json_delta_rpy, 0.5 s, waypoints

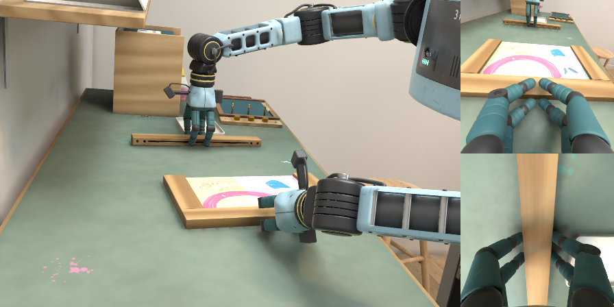R 516 -357 17, 0 0 -100, 15 -99 0, 35, tips 19 -25 130, 19 26 131, -19 26 131, -19 -25 130. L 410 92 28, 11 -89 -45, -98 -16 7, 4, tips 19 10 131, 19 -10 131, -19 -10 131, -19 10 131. Base. Camera 641 898 396, -16 -94 -31, -99 13 10

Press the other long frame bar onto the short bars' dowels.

{"right": {"position": {"x": -1.0, "y": 7.2, "z": 17.9}, "rotation": {"roll": -0.2, "pitch": 0.1, "yaw": 0.4}, "grip": 0.18, "thumb": {"thumb_x": 0.0, "thumb_y": 29.1, "thumb_z": -12.5}, "index": {"index_x": 0.0, "index_y": -44.6, "index_z": -25.9}, "middle": {"middle_x": 0.0, "middle_y": -44.6, "middle_z": -26.0}, "ring": {"ring_x": 0.0, "ring_y": 42.6, "ring_z": -24.4}}, "left": {"position": {"x": -0.6, "y": 0.3, "z": -1.4}, "rotation": {"roll": 0.3, "pitch": 0.2, "yaw": -0.3}, "thumb": {"thumb_x": 0.0, "thumb_y": -0.4, "thumb_z": -0.6}, "index": {"index_x": 0.0, "index_y": 0.2, "index_z": -0.4}, "middle": {"middle_x": 0.0, "middle_y": -6.4, "middle_z": 1.9}, "ring": {"ring_x": 0.0, "ring_y": 0.2, "ring_z": 1.6}}, "base": {"forward": 0.1, "left": -0.6, "turn_left": 0.0}}
